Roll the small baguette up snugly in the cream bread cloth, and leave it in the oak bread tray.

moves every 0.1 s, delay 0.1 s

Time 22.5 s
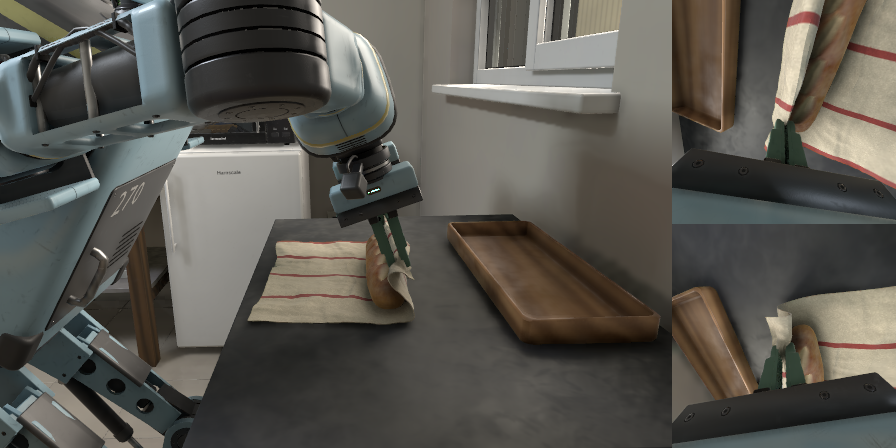C516 R519563415535594500406535500007e486494341 L520561472535594500406535500002e487501548

R486506500499500487500 L487504500500500488500
R489506500500500491500 L490504500500500492500
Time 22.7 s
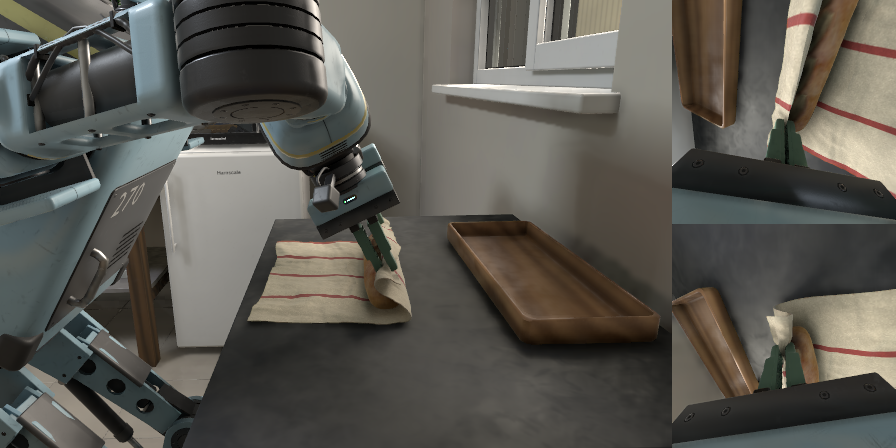C516 R515564415546589500411546500007e486494341 L516562472546589500411546500002e486501548

R493505500500500494500 L492503500500500494500
R497503499 L496502500
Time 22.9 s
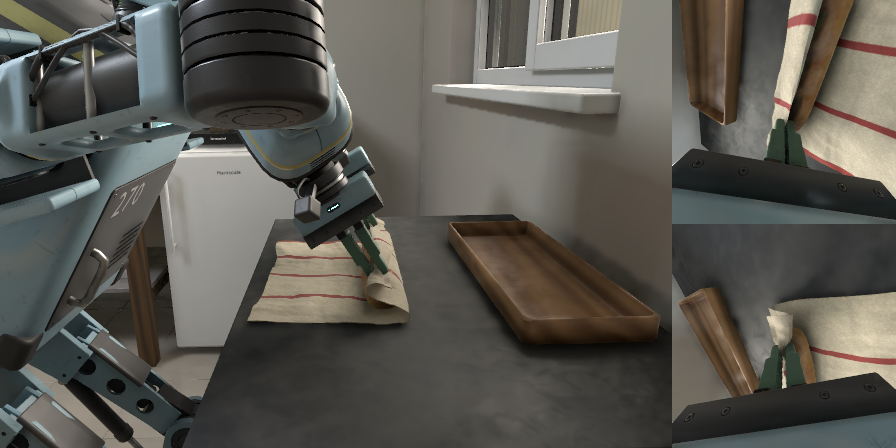C516 R513565415552585500415552500007e486495341 L514563472552585500415552500002e487502548

R499501500
hold
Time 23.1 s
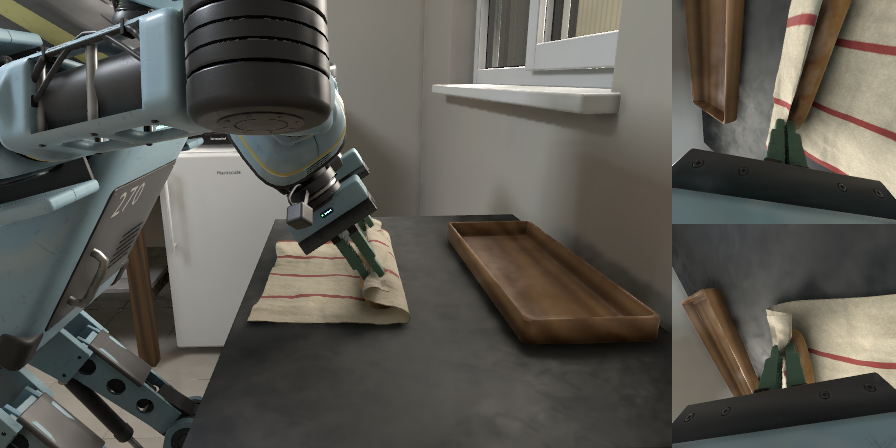C516 R512566415555584500416555500007e487496342 L513563472555584500416555500002e487503548

hold
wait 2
R499500500500500500505 L499500500500500500510
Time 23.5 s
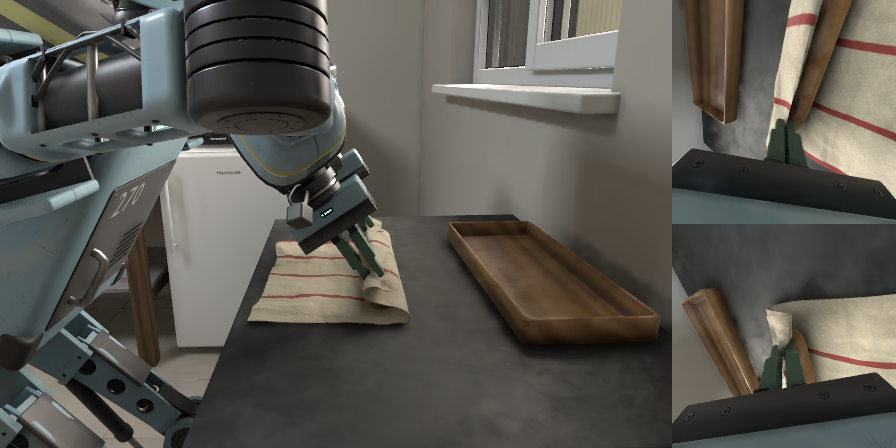C516 R512566415554584500416554500007e487496342 L513563472554584500416554500002e487503548

R497500500500500500510 L498500501
R495500500500500500505 L496500501
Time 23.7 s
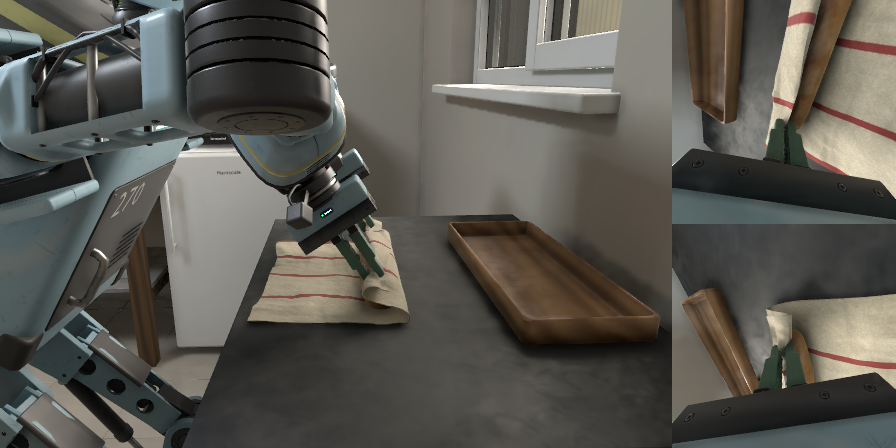C516 R512566415554584500416554500007e487496342 L513563472554584500416554500011e487503548

R494500500500500501505 L494500500500500501510
R491499500500500503500 L491500500500500503500
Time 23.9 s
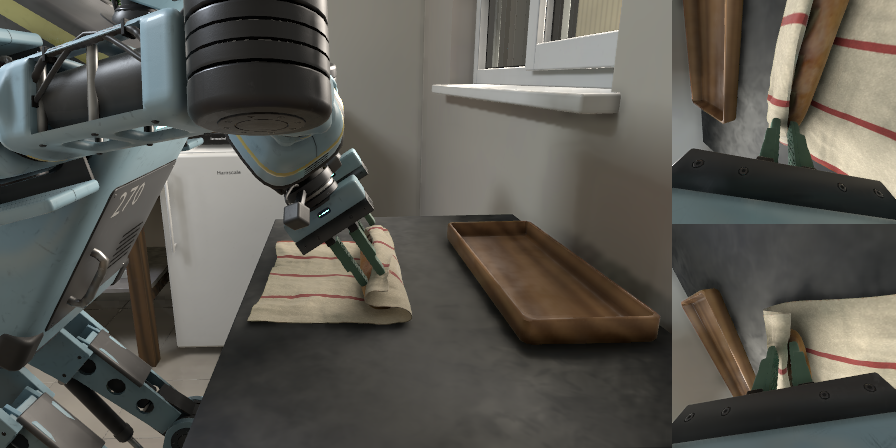C516 R511566415554584500416554500013e487496342 L512563472554584500416554500012e487503548

R488498500500500505508 L488499500500500505504
R484497500500500508500 L484497500500500508500
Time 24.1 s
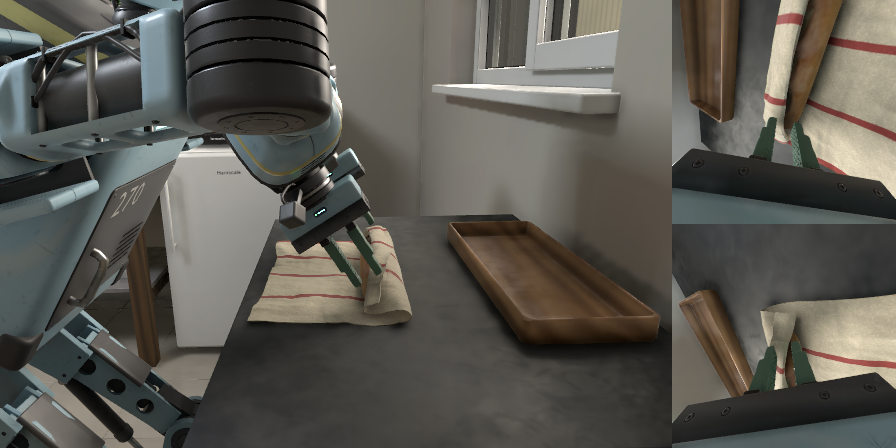C516 R509566415553585500415553500022e487496342 L510563472553585500415553500022e487503548

R481497500501500512500 L480496500500500512500
R476498501501500515500e497493497 L476497501500500515500e499493501
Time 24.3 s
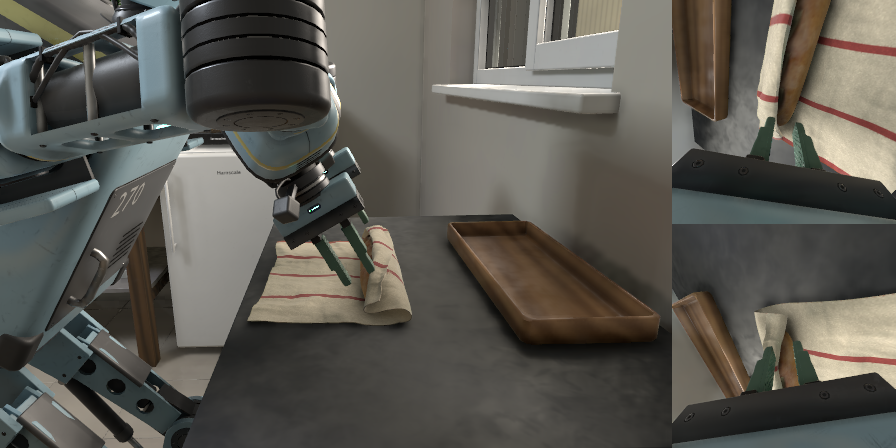C516 R505565415548588500412548500026e486495341 L506563472548588500412548500026e487502548

R472500500500500517506 L472500501500500517506e499494501
R468503501500500518500 L467504500500500518500
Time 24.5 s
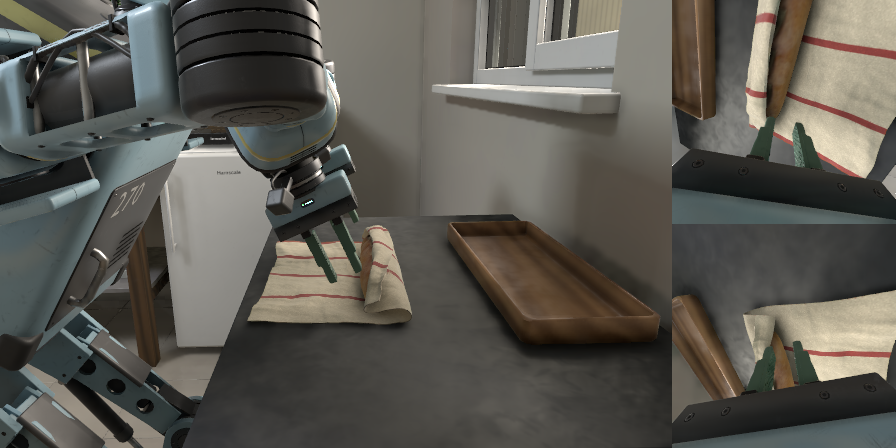C516 R500565415538593500407538500026e485494340 L501562472538593500407538500026e486501549

R465508501500500518504 L464509500501500518504
R465513501500500517500e503508501 L464514501501500517500
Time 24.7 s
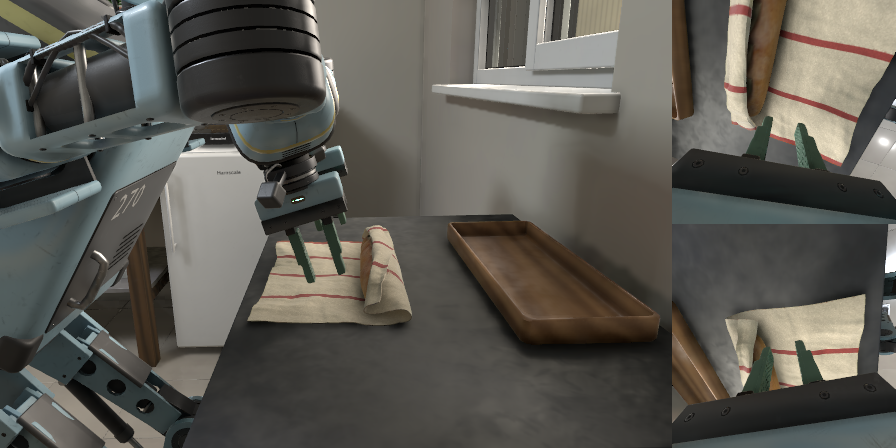C516 R493566415525597500403525500032e485494340 L494563472525597499403525500032e486501549

R466517500500500515500e503510502 L466517501500500515500
R473519500500500511500 L472519500500499511500
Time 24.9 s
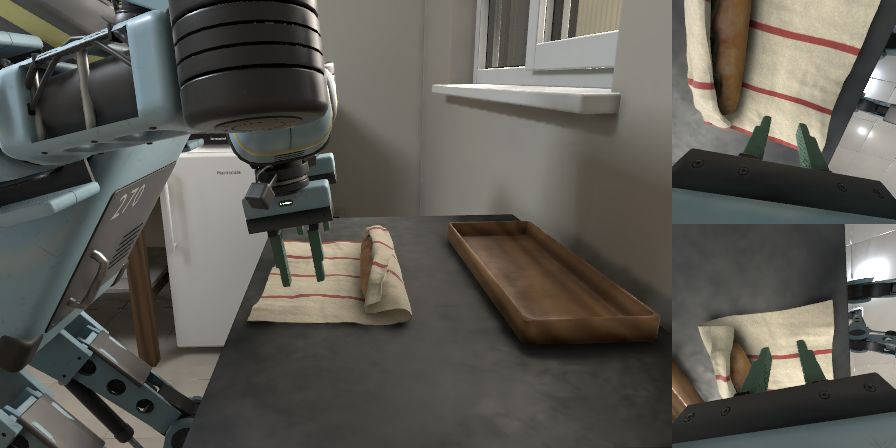C516 R485568415512599500401512500036e486496340 L486566472512599500401512501036e486502549

R480520500500500507500 L479520501500500507500
R489516500 L488516500500500503500
